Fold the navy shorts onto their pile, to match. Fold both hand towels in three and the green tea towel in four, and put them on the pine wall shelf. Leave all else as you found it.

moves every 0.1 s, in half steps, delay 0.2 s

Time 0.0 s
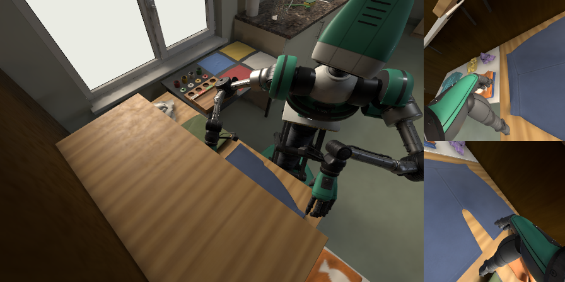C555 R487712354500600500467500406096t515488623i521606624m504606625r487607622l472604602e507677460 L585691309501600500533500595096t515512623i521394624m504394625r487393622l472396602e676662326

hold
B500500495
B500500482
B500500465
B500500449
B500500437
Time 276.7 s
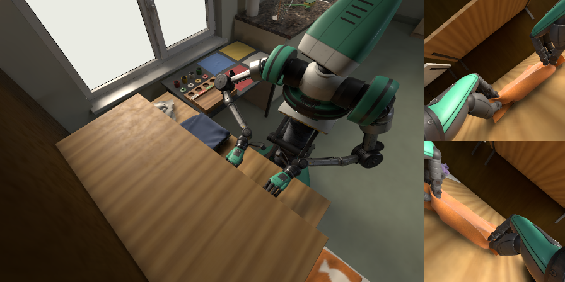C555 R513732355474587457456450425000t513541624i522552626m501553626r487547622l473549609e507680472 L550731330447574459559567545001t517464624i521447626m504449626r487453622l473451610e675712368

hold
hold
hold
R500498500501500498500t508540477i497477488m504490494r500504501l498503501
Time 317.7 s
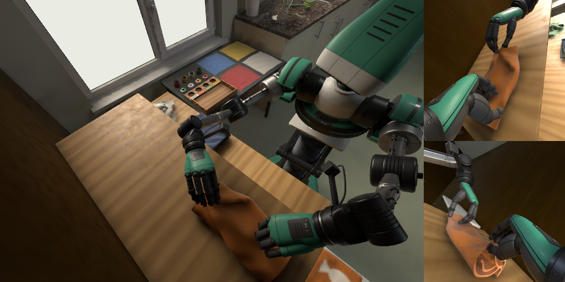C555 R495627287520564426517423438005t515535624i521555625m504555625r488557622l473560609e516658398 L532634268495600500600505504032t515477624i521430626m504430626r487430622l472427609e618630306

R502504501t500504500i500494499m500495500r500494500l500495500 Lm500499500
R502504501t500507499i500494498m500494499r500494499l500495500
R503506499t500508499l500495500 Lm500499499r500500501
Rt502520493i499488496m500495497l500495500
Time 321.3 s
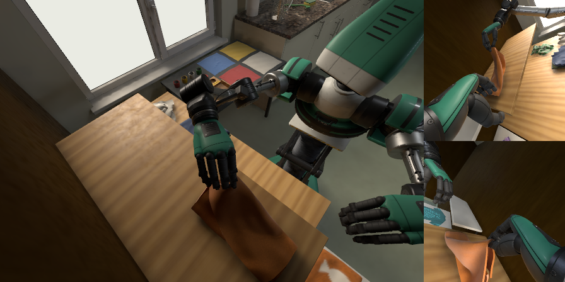C555 R505596287516580442521440423000t516541624i522551626m504547625r488547621l472549609e526622388 L575613272469595501595531496052t515487624i521420626m504420625r488419621l472417609e648647289

R505474498504500501500 L531498507501502503500e534506496
R504486500 Le520502499
L506500502
hold
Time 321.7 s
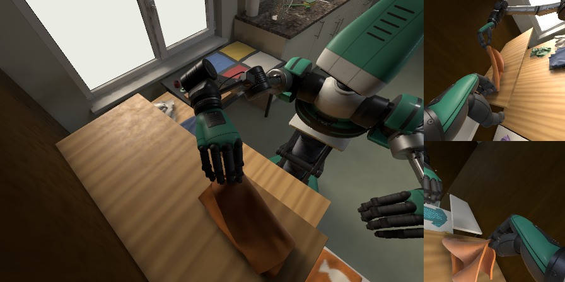C555 R507590287515582444522442421000t516541624i522551626m504547625r488547621l472549609e534610386 L583612273466594501594534495052t515487624i521420626m504420625r488419621l472417609e655648288

hold
hold
hold
L502498501
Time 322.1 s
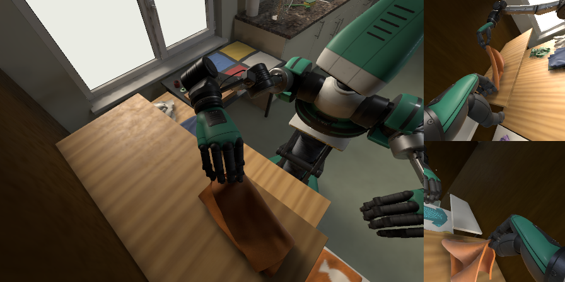C555 R506590287515582444522442421000t516541624i522551626m504547625r488547621l472549609e533611386 L583613273466594501594534495052t515487624i521420626m504420625r488419621l472417609e656648288

L502498501
hold
hold
hold
hold
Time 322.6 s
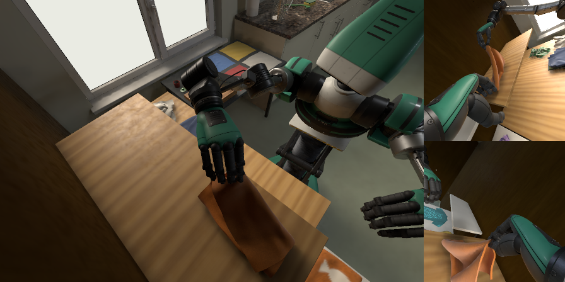C555 R507590287515582444522442421000t516541624i522551626m504547625r488547621l472549609e533611386 L584612273466594501594534495052t515487624i521420626m504420625r488419621l472417609e656648288

R506492507 L504500501
R514486514500498500500 L509502505
R521480523 L514506509502500501500
R529474530500496500500 L517508513
R536470535500496500500 L520510514
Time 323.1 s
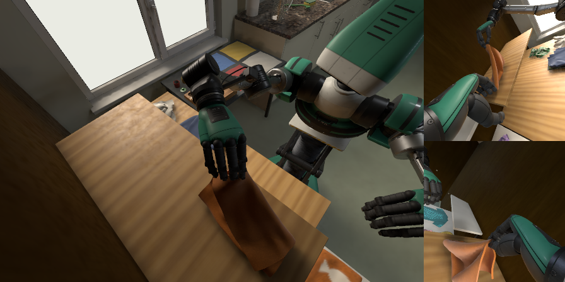C555 R509587289515582444522442421000t516542624i522551626m504547625r488547621l472549609e530614388 L585613274466594502594534495052t515487624i521420626m504420625r488419621l472417609e657649288

R539466538500494500500 L524510515
R539470538500494500500 L524510515499500502500
R535472537502494501500 L522512515e532514499
R532480533501494503500e489498517 L520512514e536510501
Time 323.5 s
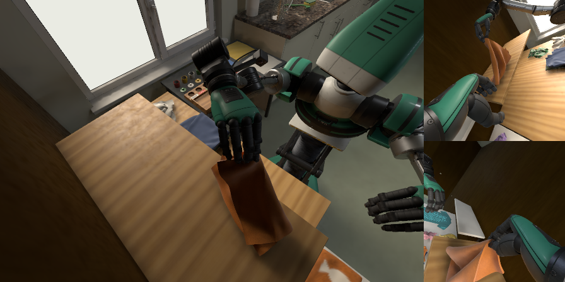C555 R516581296517582445525442422000t516542624i522551626m504547625r488547621l472549609e525617391 L589615277465594502594535495052t515487624i521420626m504420625r488419621l472417609e660653288

R529484530502492507500 L519512511e536508501
R526488527503492516500 L515512510502500501500e527510502
R525490524504490523500t506543473 L515512510501500503500
R526492522505490526500 L514512507
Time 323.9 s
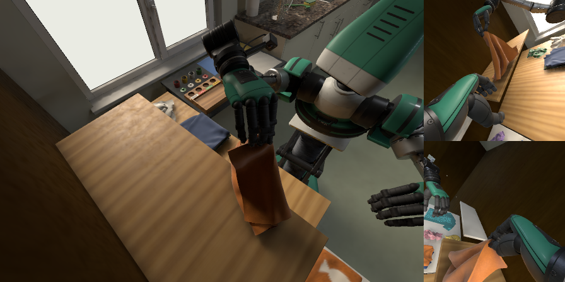C555 R523578303513584447533446423000t516542624i522552626m504547625r488547621l472549609e524617394 L593618280465594502593535495052t515487624i521420626m504420625r488419621l472417609e667655288

R524490522505490527500 L514512507501500503500
R521492523505490527500 L514512509501500503500
R519494522505490526500 L514512509
R519494522505490526500 L512512509499500502500
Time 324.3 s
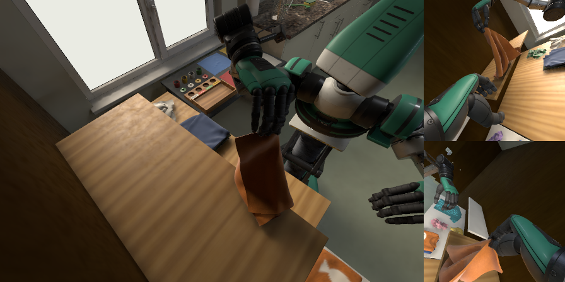C555 R527576307501587450548456424000t516543624i522552626m504547625r488547621l472549609e525613395 L596621282463593502593537496052t515487624i521420626m504420625r488419621l472417609e671659289

R518494520505490527500 L511512506
R518494520505490527500 L511512506501500503500
R518496520505490527500 L512510507501500503500
R516496519505490527500 L512512509
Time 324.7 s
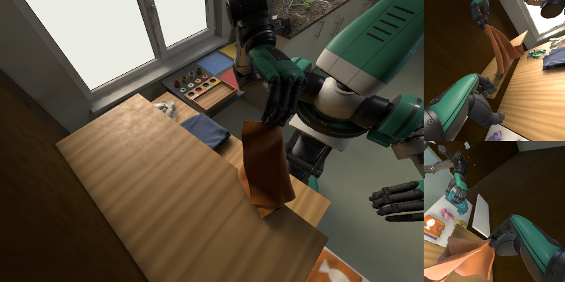C555 R530576311490587453559467426000t516543624i522552626m504547625r488547621l472549609e527610395 L598623283462592502592538496052t515487624i521420626m504420625r488419621l472417609e674662290

R516496519505490526500 L510512508499500502500
R516498519505490526500 L510512508499500504500
R516498519505488527500 L511512506
R516498519505490527500t506540474 L511514506501500503500
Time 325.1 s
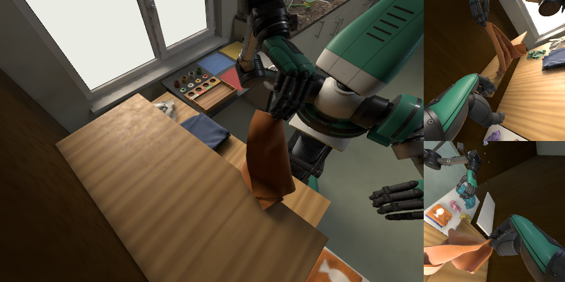C555 R532575315477586454569481430000t516544624i522553626m504547625r488547621l472549609e528607396 L600625284460592502591540496052t515487624i521420626m504420625r488419621l472417609e677665292

R516498519505490526500 L508514507
R516498521505490526500 L508512507501500503500
R516500521505488526500 L508512507
R517502523507486522500 L510514508499500502500
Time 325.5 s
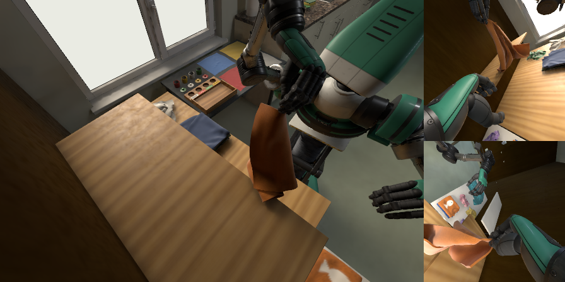C555 R535575318464582455576497435000t516545623i522553626m504547625r488547621l472549609e529605397 L602628286458591502591542496052t515487624i521420626m504420625r488419621l472417609e680668293

R517502523508482518500 L509516510499500502500
R517504523512478513500 L509516510500500504500
R518506526513476511500e505490504 L507516509
R520510527513476511500e500490511 L508518507500500504500
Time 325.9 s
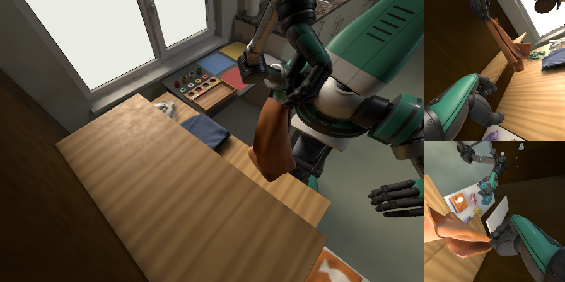C555 R538575323459579455583511445000t516545623i522553626m504547625r488547621l472549609e530604397 L603631287456590502590544496052t515487624i521420626m504420625r488419621l472417609e682673295

R519512529515478512500e501488515 L508518507
R517518528515478512500e497492514 L509518510501500503500
R517518528515476510500e496494516 L510516508501500503500
R514520526514476509500e494496515 L508518507500500504500
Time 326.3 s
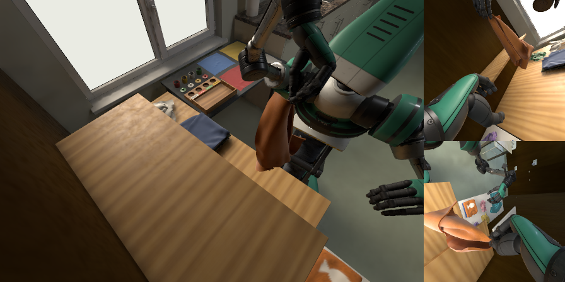C555 R542578329459580456589524462000t516545623i522553626m504547625r488547621l472549609e530602399 L605635289454589502588547496052t515487624i521420626m504420625r488419621l472417609e684677298

R514522525514476509500e496496516 L508518507
R511524521515476512500e497496514 L507518509499502502500
R510524519515476512500e500492513 L508518507501502503500
R505524515514476509500e498492510 L508520507500500504500
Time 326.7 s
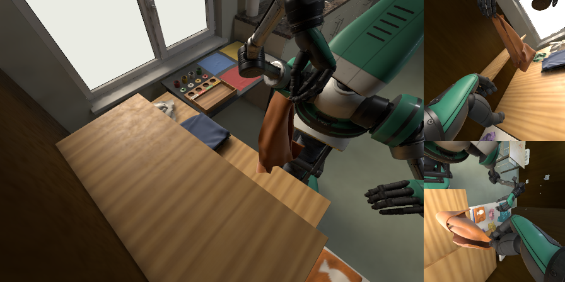C555 R545583334461581456592533478000t516545623i522553626m504547625r488547621l472549609e529601403 L606639291452588502587548496052t515487624i521420626m504420625r488419621l472417609e684682301

R502524511514478509500e501494509 L508520507
R499524508514476509500e502494507 L506518507499500504500
R496528505514476509500e501496503 L505518508
R494530504514476507500e500496506 L505518508500500504500
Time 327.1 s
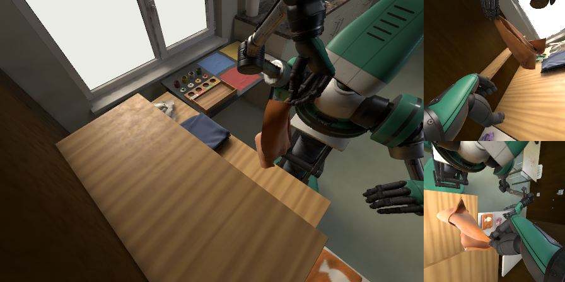C555 R545588336462582458591541496000t516546623i522553626m504547625r488547621l472549609e528600405 L608643292449586502586551496052t515487624i521420626m504420625r488419621l472417609e685688305

R495532507514476507500e500492511 L505520508
R495534507514474507500e501490515 L504520508500500504500
R495536507514474509500e500492513 L503520510
R494538504514476509500e500494511 L503520510500500504500
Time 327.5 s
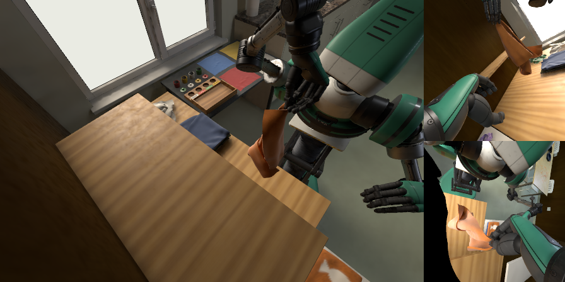C555 R544594337464584459588545516000t516546623i522553626m504547624r488547621l472549609e528599407 L609647294447585502585553496052t515487624i521420626m504420625r488419621l472417609e685693310

R493542506514476507500e498498510 L503520510
R493544506514476507500e497500507 L503520510501500503500
R495544507514476507500e497500507 L503520510501500503500
R496540505512478507500e498500506 L501518509500500504500
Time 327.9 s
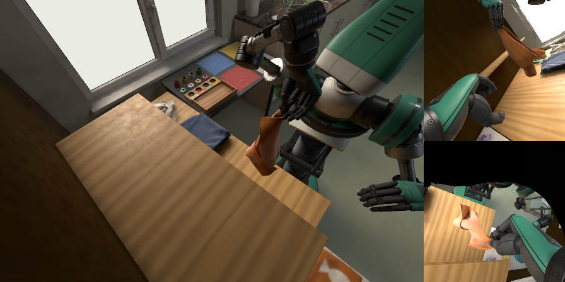C555 R543603338466585461580548534000t516546623i522553626m504547624r488547621l472549609e528598409 L609651296445583503583555496052t515487624i521420626m504420625r488419621l472417609e685698314

R496536505511480506500e496502505 L502518507
R496528505509484505500e497502503 L500512504499500502500
R497520503507490505500e497502501 L500508504
R499512502
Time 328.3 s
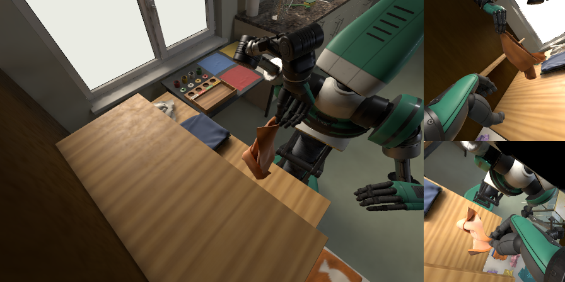C555 R542611339467587463572549549000t515545623i523553626m504547624r488547621l472549609e527599411 L609654297443582503582557496052t515487624i521420626m504420625r488419621l472417609e684702319

R500504500502498501500
hold
hold
hold
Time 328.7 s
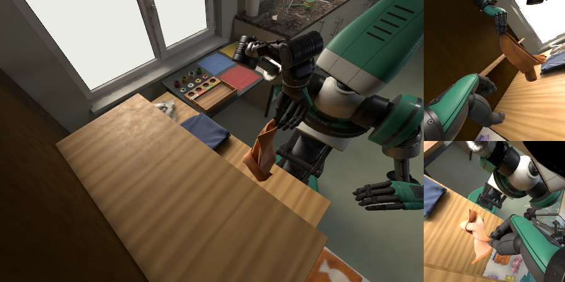C555 R542612339467587463571549551000t515545623i522553626m504547624r488547621l472549609e527599410 L609655297443582503582557496052t515487624i521420626m504420625r488419621l472417609e684702320

hold
hold
hold
hold
